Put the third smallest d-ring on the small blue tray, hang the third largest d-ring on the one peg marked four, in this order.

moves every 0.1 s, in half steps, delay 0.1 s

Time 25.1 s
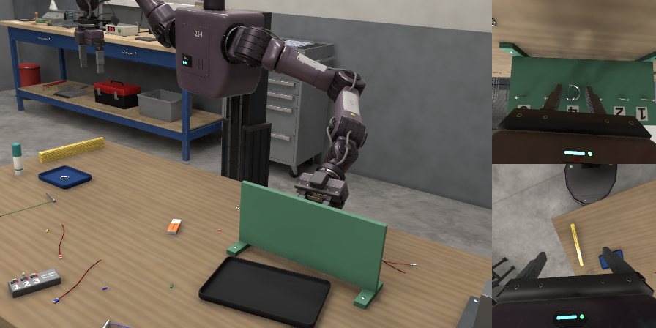C522 R378584658500600500566500425110e386502733 L535631489452547426582495443045e578582613

L536484552
L540466557
L540456559
L536454556e514458555
L529460545e513442542
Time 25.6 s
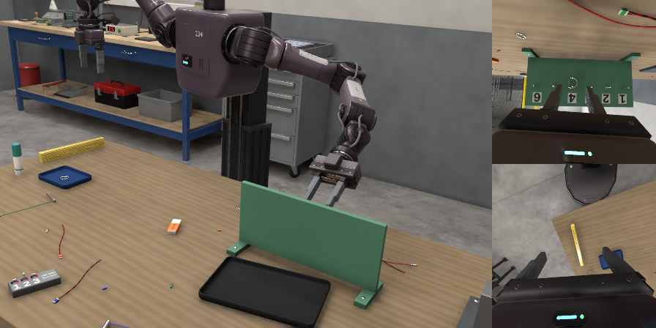C522 R378584658500600500566500425110e386502733 L545624503452547426582495443045e581578628

L521472532e510446528
L511484518499500502500e504470512
L504492508e501490503
Le501498498
hold
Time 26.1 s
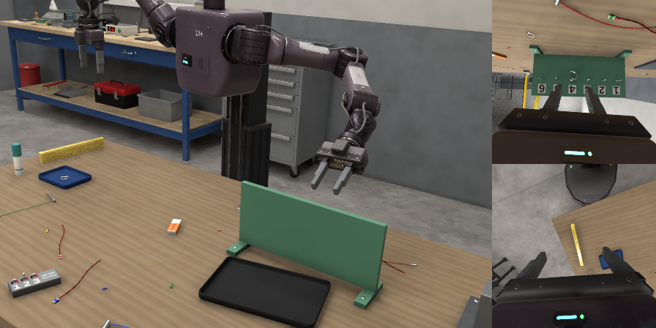C522 R378584658500600500566500425110e386502733 L549619509452546426582495443045e583567635

hold
hold
hold
hold
hold
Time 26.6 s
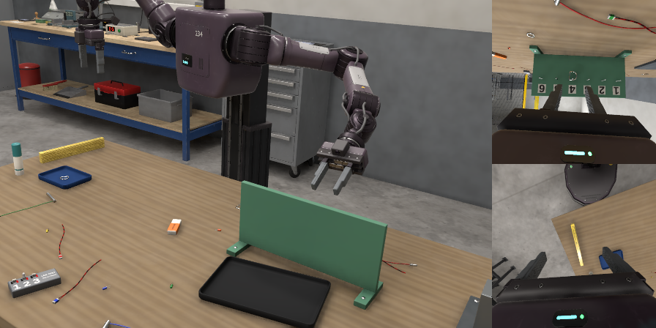C522 R378584658500600500566500425110e386502733 L549619509452546426582495443045e583567635

hold
hold
hold
hold
hold
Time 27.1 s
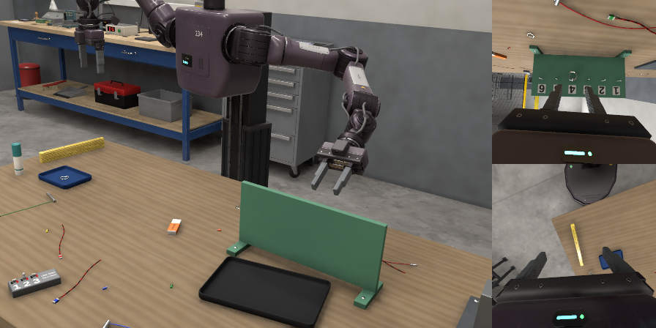C522 R378584658500600500566500425110e386502733 L549619509452546426582495443045e583567635

done
